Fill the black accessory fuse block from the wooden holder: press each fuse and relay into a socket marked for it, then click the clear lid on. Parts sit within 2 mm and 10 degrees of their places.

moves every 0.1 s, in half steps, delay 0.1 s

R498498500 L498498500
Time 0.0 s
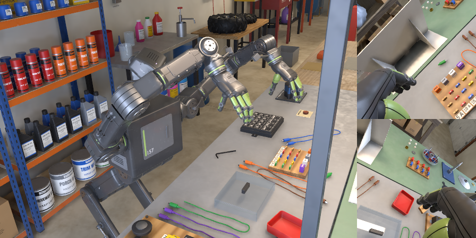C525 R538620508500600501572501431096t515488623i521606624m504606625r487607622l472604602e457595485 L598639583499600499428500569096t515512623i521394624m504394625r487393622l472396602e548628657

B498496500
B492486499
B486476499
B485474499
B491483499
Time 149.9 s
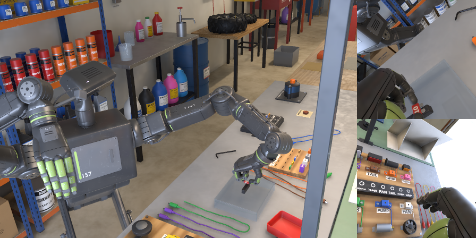C525 R424620426500600501546501411096t515488623i521606624m504606625r487607622l472604602e343605442 L547686502499600500586500448006t517469606i518439608m506455564r489458557l478459552e533626550

L498506500
L498506501500500500500
L498504501
Lt499499499
Lt500499500i500501500
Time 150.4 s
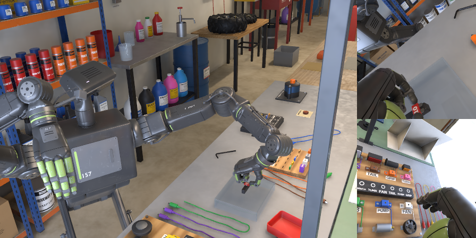C525 R424620426500600501546501411096t515488623i521606624m504606625r487607622l472604602e343605442 L547688502500600500586500449006t517469606i518439608m506455564r489458557l478459552e534626550

Lt500501500i500499500
L498500500t500504501i500497500
Lt500506500i500494500
Lt500507500i499492500m500501504r500500503l500500502
Lm500500506r500500504l501503503
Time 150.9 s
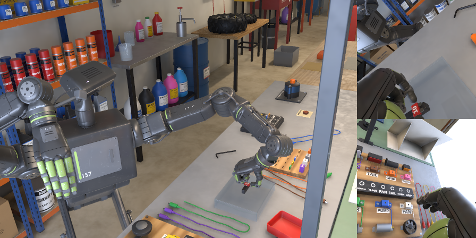C525 R424620426500600501546501411096t515488623i521606624m504606625r487607622l472604602e343605442 L548688502500600500586500449015t517474607i518433608m507456565r489458558l478459552e534627549

Lt500502500m500500506r500501503l501503504
Lm500500506r501503504l500501502
Lr500502505l500500502
L498496501
L498492501m500500501r500500502l501501502
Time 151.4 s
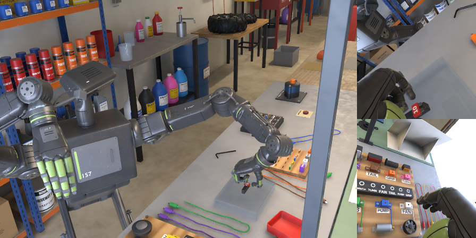C525 R424620426500600501546501411096t515488623i521606624m504606625r487607622l472604602e343605442 L548688502500600500586500449018t517477607i517430608m506456573r490460565l478461557e534627549

L496488501r500499501l501500502
L496476501m500500501
L498464501
L498456501l500500501
L498456501
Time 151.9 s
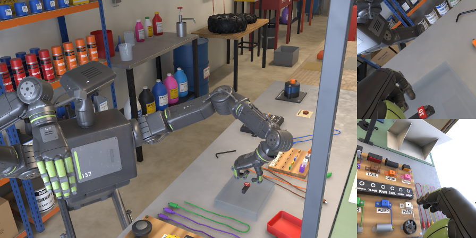C525 R424620426500600501546501411096t515488623i521606624m504606625r487607622l472604602e343605442 L547682502500600500586500449018t517477607i517430608m506456574r490459566l479461559e533624550

L498470501
hold
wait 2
Lt500500501i499499502
Lt501505508i498492510
Lt501518516i498479516
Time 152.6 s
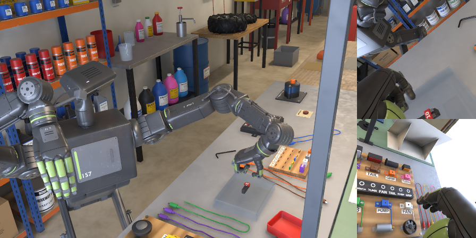C525 R424620426500600501546501411096t515488623i521606624m504606625r487607622l472604602e343605442 L548678502500600500586500449019t517477607i516429609m506456574r490459566l478461559e532623550

Lt500529515i499472513
Lt499529508i500478506
Li501486500
Lt498508499
hold
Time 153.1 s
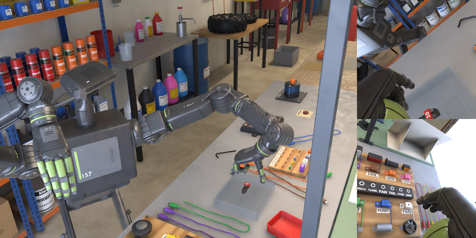C525 R424620426500600501546501411096t515488623i521606624m504606625r487607622l472604602e343605442 L547678502500600500586500449070t516511623i515395624m506456574r490459566l478461559e532623550

hold
L498492501500486500500t499490501i499505501
L498488500500470500500t499484501i499512501
L498486500500460500500t500485501i500512501
L498486501500454498500t500489500i500508499
L500488502500446498500t500488500i500509499
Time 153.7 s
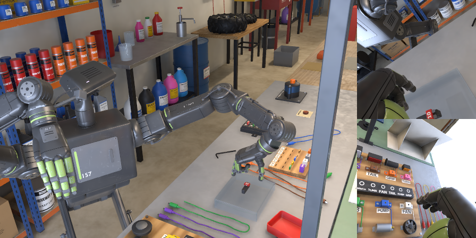C525 R424620426500600501546501411096t515488623i521606624m504606625r487607622l472604602e343605442 L548676502500600500595500470049t515496625i515409626m506456574r490459566l478461559e533624554

L500488500498442500500t500487500i500511500
L500488498498436500500t500488500i500512500
L500488500500432500500t500490500i500512500
L498486500500426500500t500492500i500512500
L498488500500424500500t500500499i500503500
